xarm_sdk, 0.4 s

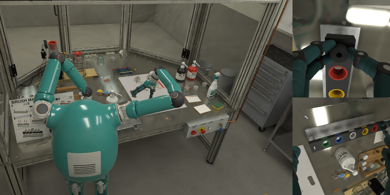R 244 -380 343, 4 41 -91, -20 90 39, 126, tips 0 -75 146, 12 74 147, -12 74 147. L 274 -3 124, 0 0 -100, 96 29 0, 15, tips 0 15 145, 12 -16 146, -12 -17 146. Base. Camera -1117 -80 1334, 79 -19 -58, -16 -98 11
right.set_servo_cartesian([244.0, -380.3, 342.5, 156.7, 6.9, -170.4])
right.set_gripper_position(850)
right.move_thumb(0.0, -74.9, 145.6)
right.move_index(11.5, 73.7, 146.7)
right.move_middle(-11.5, 73.7, 146.7)
left.set_servo_cartesian([274.3, -2.5, 124.5, 179.9, -0.3, 106.6])
left.set_gripper_position(99)
left.move_thumb(0.0, 15.3, 144.6)
left.move_index(11.5, -16.4, 146.0)
left.move_middle(-11.5, -16.7, 145.9)
base.move(0.0, 0.0, 0.0)

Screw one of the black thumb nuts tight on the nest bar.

right.set_servo_cartesian([243.7, -380.3, 342.6, 156.7, 6.9, -170.4])
right.move_index(11.5, 73.6, 146.8)
right.move_middle(-11.5, 73.6, 146.8)
left.set_servo_cartesian([273.7, -5.5, 125.6, 180.0, -0.3, 55.3])
left.set_gripper_position(0)
left.move_thumb(0.0, -4.7, 135.6)
left.move_index(11.5, -0.4, 140.0)
left.move_middle(-11.5, -0.7, 140.0)
base.move(-0.1, 0.0, 0.0)
